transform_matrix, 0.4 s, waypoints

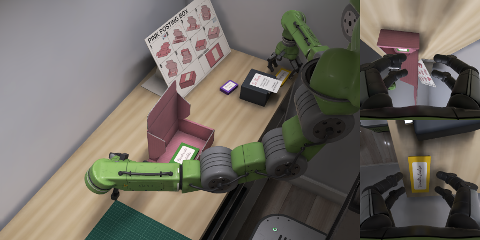R 357 -496 42, -1 1 -100, 100 -6 -1, 66, tips 18 -41 144, 18 41 143, -18 41 143, -18 -41 143. L 567 295 151, 13 -70 -71, 98 18 1, 50, tips 18 33 132, 18 -33 132, -18 -33 132, -18 33 132. Base. Camera 13 943 1287, 34 -58 -74, -86 -51 0
right matrix: 0.061 0.998 -0.009 0.357 0.998 -0.061 0.006 -0.496 0.005 -0.010 -1.000 0.042; gripper: 0.066; thumb: 0.018 -0.041 0.144; index: 0.018 0.041 0.143; middle: -0.018 0.041 0.143; ring: -0.018 -0.041 0.143
left matrix: -0.125 0.983 0.132 0.567 0.695 0.182 -0.696 0.295 -0.708 0.005 -0.706 0.151; gripper: 0.050; thumb: 0.018 0.033 0.132; index: 0.018 -0.033 0.132; middle: -0.018 -0.033 0.132; ring: -0.018 0.033 0.132
base: 0.000 0.000 0.000

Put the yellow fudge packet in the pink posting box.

right matrix: 0.060 0.998 -0.005 0.357 0.998 -0.060 0.002 -0.495 0.001 -0.005 -1.000 0.013; gripper: 0.067
left matrix: -0.125 0.983 0.132 0.567 0.695 0.182 -0.695 0.295 -0.708 0.005 -0.706 0.151; thumb: 0.018 0.032 0.131; index: 0.018 -0.033 0.131; middle: -0.018 -0.034 0.133
